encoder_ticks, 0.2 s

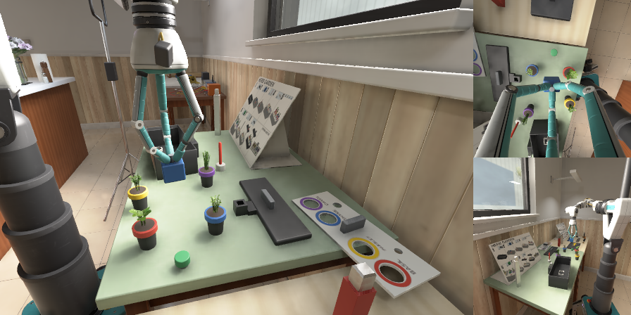R joints 2 100 -14 137 -92 75 90, 267 -319 190, 0 0 -100, -72 69 0, 6, tips 0 -10 199, 8 5 199, -8 5 199. Torso joints 428. Base. Camera 140 -704 362, 53 74 -41, 82 -58 1
2076,3190,1892,3610,1002,2898,3072,6,0,-10,199,8,5,199,-8,5,199,428,0,0,2048

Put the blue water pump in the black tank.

2177,3323,1693,3606,1037,2750,2983,21,0,9,191,-18,-12,186,17,-11,186,428,0,0,2048
